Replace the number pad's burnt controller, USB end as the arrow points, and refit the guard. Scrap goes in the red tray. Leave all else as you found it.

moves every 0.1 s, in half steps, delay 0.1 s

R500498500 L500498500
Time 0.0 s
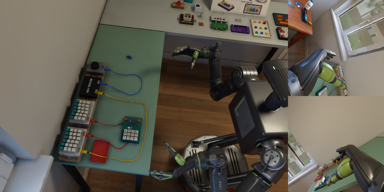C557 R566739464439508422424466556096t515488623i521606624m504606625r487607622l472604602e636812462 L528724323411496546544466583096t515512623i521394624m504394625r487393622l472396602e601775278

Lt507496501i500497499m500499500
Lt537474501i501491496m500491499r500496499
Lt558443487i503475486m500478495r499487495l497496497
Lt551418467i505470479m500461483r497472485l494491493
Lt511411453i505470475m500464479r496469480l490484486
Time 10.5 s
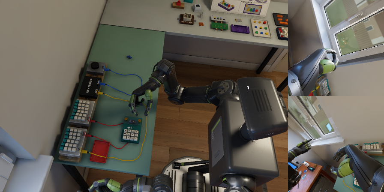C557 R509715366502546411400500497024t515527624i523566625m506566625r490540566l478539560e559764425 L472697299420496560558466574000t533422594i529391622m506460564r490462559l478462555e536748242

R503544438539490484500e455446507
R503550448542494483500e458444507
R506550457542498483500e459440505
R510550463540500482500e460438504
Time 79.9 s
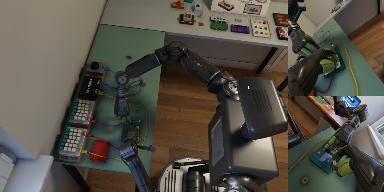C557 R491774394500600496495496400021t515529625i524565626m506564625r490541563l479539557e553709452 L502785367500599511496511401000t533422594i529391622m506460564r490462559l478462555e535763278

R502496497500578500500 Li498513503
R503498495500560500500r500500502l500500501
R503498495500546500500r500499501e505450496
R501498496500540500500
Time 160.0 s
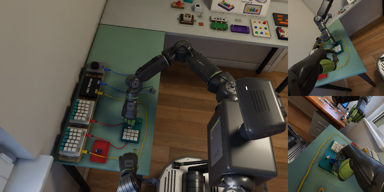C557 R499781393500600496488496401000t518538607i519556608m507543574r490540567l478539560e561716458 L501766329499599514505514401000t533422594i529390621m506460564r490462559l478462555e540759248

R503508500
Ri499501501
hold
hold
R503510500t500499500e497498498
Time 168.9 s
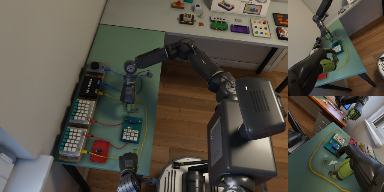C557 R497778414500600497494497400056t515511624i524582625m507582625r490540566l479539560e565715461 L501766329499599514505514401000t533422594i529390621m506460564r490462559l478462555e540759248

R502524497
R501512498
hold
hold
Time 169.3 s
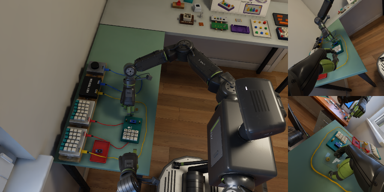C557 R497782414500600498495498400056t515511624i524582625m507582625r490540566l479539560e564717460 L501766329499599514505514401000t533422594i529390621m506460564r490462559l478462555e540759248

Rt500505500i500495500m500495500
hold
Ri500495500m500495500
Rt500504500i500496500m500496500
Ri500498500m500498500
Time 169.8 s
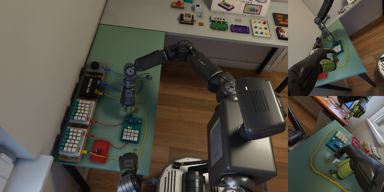C557 R497782414500600498495498400046t516516624i524577625m507577625r490540566l479539560e564717460 L501766329499599514505514401000t533422594i529390621m506460564r490462559l478462555e540759248

Rt500509499i500496499m500496499r500500498l500500498
R503496500t500502500i500498500m500498500r500501500l500500499
R503486500t500508499i499495500m500495499r500500498l500500498
R501474498t501514497i499492499m499492498r500500497l501500497
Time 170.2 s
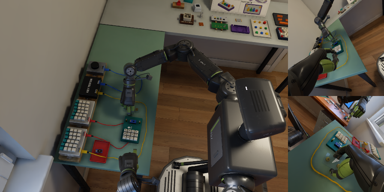C557 R497781414500600498495498400041t515518624i524575626m507575625r490540565l479539558e564716460 L501766329499599514505514401000t533422594i529390621m506460564r490462559l478462555e540759248

R502464497t501513498i499493499m500493498r500500497
R502462497t500510499r500500497
R501472498t500507499i500495499m500495499r500500497l501501498
Rt500506499i500496499m500497499l500501498
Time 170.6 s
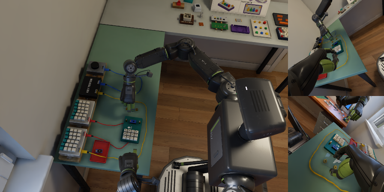C557 R497775414500600498495498400040t515519624i523574625m507573625r490540562l479539556e565715460 L501766329499599514505514401000t533422594i529390621m506460564r490462559l478462555e540759248

Rt500505500i500498500m500498500r500501498
Rt500504500
R502496494t500503500i500499500m500499500r500501501l500500501
R505488476500502500500l500500502e498492499
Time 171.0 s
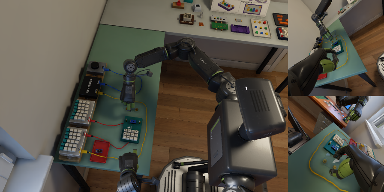C557 R497774414500600498495498400041t515518625i524574626m507574625r490541560l479540554e565714461 L501766329499599514505514401000t533422594i529390621m506460564r490462559l478462555e540759248

R508480451500506500500r500500502e492484497
R511484427500508500500r500500502l500500502
R514494412500510500500t501502500r500499502
R513500420500508500500l500499502
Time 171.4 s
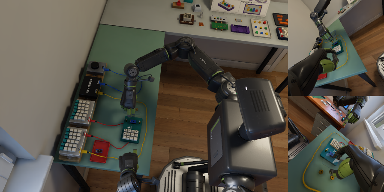C557 R499772400500600498489498401042t515518625i524574626m507574625r490541562l478540556e563712459 L501766329499599514505514401000t533422594i529390621m506460564r490462559l478462555e540759248

R511504444500506500500r500500501
R507502470r500500501
R504500491
hold
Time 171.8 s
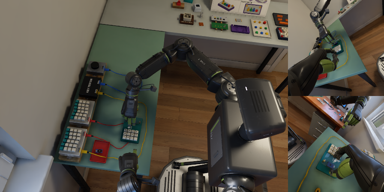C557 R500773392500600499487499401042t516517625i524574625m507574625r491540564l478539558e561712458 L501766329499599514505514401000t533422594i529390621m506460564r490462559l478462555e540759248

Ri500499500
Rt500502499
R500502500
R500506503
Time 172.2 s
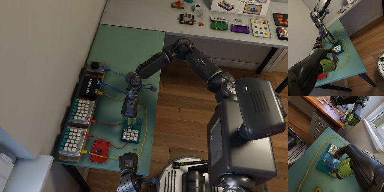C557 R500773392500600498487498401042t516517625i524574626m507574625r491540564l478539558e561712458 L501766329499599514505514401000t533422594i529390621m506460564r490462559l478462555e540759248

R499506502r500500501
R500504500t500504500
Rt500505500i500498500r499500500
Rr499500499l501501499
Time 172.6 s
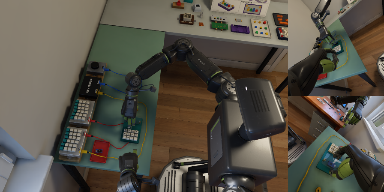C557 R499775393500600498487498401042t516517624i524574626m507574625r491540564l478539558e561713458 L501766329499599514505514401000t533422594i529390621m506460564r490462559l478462555e540759248

R504498498t500504500
Rt500503500
R503498500
hold
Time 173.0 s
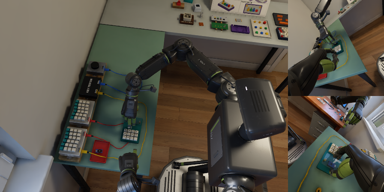C557 R500775393500600498487498401042t516517625i524574626m507574625r490540563l479540557e561713458 L501766329499599514505514401000t533422594i529390621m506460564r490462559l478462555e540759248

R502498501t500503500l500500501
R502500501i500499500
Rr500500501
R500500500t500502499
R500502500
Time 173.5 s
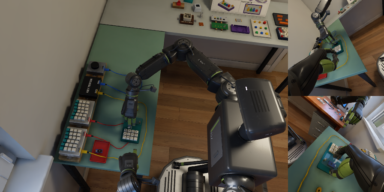C557 R500775393500600498487498401042t516518625i524574626m507574625r490540564l478540558e561713458 L501766329499599514505514401000t533422594i529390621m506460564r490462559l478462555e540759248

R501504498
hold
hold
hold
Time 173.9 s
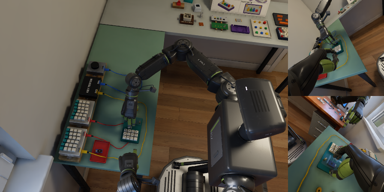C557 R499776393500600498487498401042t516517624i524574626m507574625r490540564l478540558e561714458 L501766329499599514505514401000t533422594i529390621m506460564r490462559l478462555e540759248

R503502500e498498499
R503506500t500502500m500499500e498498499
Rt500501500i500499500m500499500e498500499
Rt500499500i500501500m500501500
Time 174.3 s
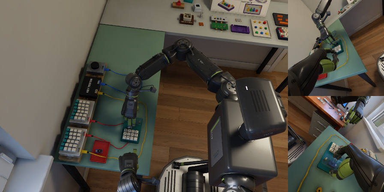C557 R499776393500600498487498401042t516517624i524574626m507574625r490540564l478540558e561713458 L501766329499599514505514401000t533422594i529390621m506460564r490462559l478462555e540759248

Rt500496500i500504500m500504500
Rt500494500i500506500m500506500
Ri500507500m500507500r500500501l500500501
Rt500498500
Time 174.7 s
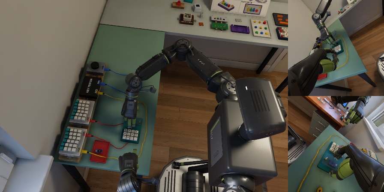C557 R499777393500600498487498401048t516515624i524577626m507577625r490540564l478540558e561713458 L501766329499599514505514401000t533422594i529390621m506460564r490462559l478462555e540759248

Rt499500500i500502499r500500501
R501496498l501499501
R501484498r500500501
R501474498
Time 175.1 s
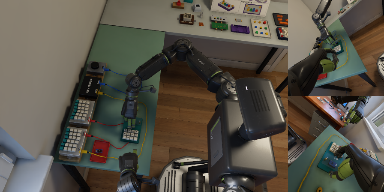C557 R499777393500600498487498401054t515513624i524581625m507582625r490540565l478540559e561713458 L501766329499599514505514401000t533422594i529390621m506460564r490462559l478462555e540759248

R501470498
R503474500
R503484500
hold
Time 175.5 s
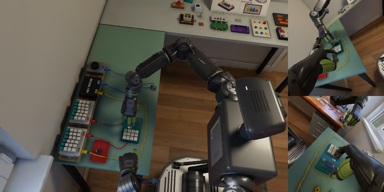C557 R499771393500600498487498401054t515513624i524582625m507582625r490540566l479539560e561711458 L501766329499599514505514401000t533422594i529390621m506460564r490462559l478462555e540759248

R501498498
hold
R501500498
R502512497497498500500
R502524497
